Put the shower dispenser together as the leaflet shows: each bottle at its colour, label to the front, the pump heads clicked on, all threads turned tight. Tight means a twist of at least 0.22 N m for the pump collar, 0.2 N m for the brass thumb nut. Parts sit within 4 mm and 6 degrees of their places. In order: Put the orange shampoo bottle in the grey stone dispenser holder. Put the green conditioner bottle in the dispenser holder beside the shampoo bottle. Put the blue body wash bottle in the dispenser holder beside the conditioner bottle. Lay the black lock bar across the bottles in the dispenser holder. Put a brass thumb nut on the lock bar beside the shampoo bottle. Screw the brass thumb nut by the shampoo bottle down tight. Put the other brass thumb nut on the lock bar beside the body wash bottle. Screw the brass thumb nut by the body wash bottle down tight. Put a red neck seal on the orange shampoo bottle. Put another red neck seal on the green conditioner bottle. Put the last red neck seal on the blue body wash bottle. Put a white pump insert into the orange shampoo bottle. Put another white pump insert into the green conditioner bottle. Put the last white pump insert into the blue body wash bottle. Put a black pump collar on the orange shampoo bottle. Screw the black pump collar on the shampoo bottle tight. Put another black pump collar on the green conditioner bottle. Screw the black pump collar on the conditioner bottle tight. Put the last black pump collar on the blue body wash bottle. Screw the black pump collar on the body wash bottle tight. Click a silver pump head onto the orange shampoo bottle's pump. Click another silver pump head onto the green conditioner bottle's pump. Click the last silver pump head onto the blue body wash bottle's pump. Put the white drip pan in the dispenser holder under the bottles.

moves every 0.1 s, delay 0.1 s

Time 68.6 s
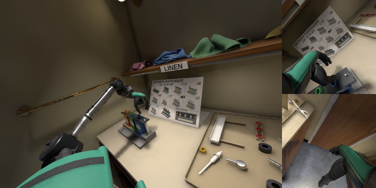C516 R592588208500600500592500540096t515488623i521606624m504606625r487607622l472604602e554583126 L492571393499600502419500442037t515479624i524427626m506428625r490460566l479461559e416553326 E567509

L546522459499503499500t500501500i500499500m500499500
L545525458m500499500
L544526458499502500500e506499506
L543527457499503500500e509500509
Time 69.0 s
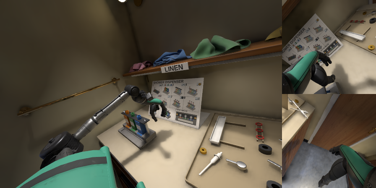C516 R592588208500600500592500540096t515488623i521606624m504606625r487607622l472604602e554583126 L511581377499600502417500444039t515480624i524426625m506426625r490460566l479461560e417551327 E567509

L542527457
L542526457499502499500
R500500500 L541527458
L540525460499502500500
